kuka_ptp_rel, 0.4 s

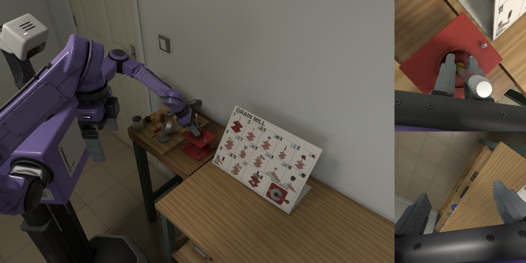R joints 170 39 55 85 38 -162 114, 353 -233 601, 0 0 -100, 0 100 0, 94. L joints 97 81 66 117 45 61 30, 524 360 124, 50 -1 -86, -1 -100 0, 18. Torso joints 842. Base. Camera 606 -742 1085, -6 75 -66, 100 7 -1

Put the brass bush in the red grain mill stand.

R: PTP_REL {A1 -0.03, A2 -0.04, A3 0.00, A4 -0.05, A5 0.01, A6 -0.01, A7 -0.01}
L: PTP_REL {A1 0.00, A2 -0.03, A3 -0.12, A4 -0.01, A5 -0.17, A6 -0.13, A7 0.17}
L: GRIP(10.0)
